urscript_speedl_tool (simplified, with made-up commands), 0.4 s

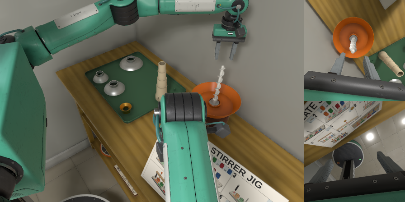R 48 525 288, 0 100 0, 29 0 -96, 110. L 269 522 765, 0 100 -4, -99 1 13, 45. Camera 878, -1 71 71, 100 2 0

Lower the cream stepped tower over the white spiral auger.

right: speedl(in_tool([0.000, 0.001, 0.000, 0.00, 0.00, 0.00]), a=5)
right: rq_move(0)
left: speedl(in_tool([-0.111, 0.097, -0.062, 0.03, 0.08, -0.10]), a=5)
left: rq_move(139)
